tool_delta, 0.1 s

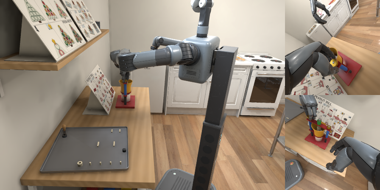R 78 466 1707, 21 94 -27, -98 21 -4, 40, tips 17 18 124, 26 75 125, 6 75 124, -15 75 121. L -114 510 1461, 0 100 -1, -36 -1 -93, 31, tips 18 -22 124, 26 -70 125, 6 -68 125, -13 -42 57. Base. Camera 739, 1 40 92, 100 -3 0

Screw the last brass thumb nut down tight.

R499500500500500500499t500500500i500500500m500500500r500500500 L500499500502500458499t500498500i500500500m500498499r500502507 B500500500
